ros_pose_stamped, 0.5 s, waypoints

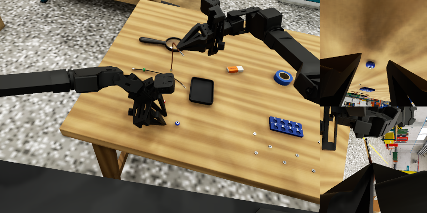R 467 -162 211, -41 87 -27, -30 15 94, 1. L 361 -150 23, 3 -66 -75, 100 4 0, 30. Camera -13 -142 565, 61 1 -79, 13 -99 8
right_pose: {position: {x: 0.4669, y: -0.1616, z: 0.2106}, orientation: {x: 0.253, y: -0.756, z: -0.600, w: 0.071}}
right_gripper: {position: 0.0012}
left_pose: {position: {x: 0.3610, y: -0.1502, z: 0.0235}, orientation: {x: 0.648, y: 0.674, z: -0.245, w: 0.256}}
left_gripper: {position: 0.0300}

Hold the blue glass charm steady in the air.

right_pose: {position: {x: 0.4654, y: -0.1613, z: 0.2208}, orientation: {x: 0.267, y: -0.701, z: -0.660, w: 0.047}}
right_gripper: {position: 0.0000}
left_pose: {position: {x: 0.3610, y: -0.1505, z: 0.0236}, orientation: {x: 0.648, y: 0.674, z: -0.245, w: 0.256}}
left_gripper: {position: 0.0304}
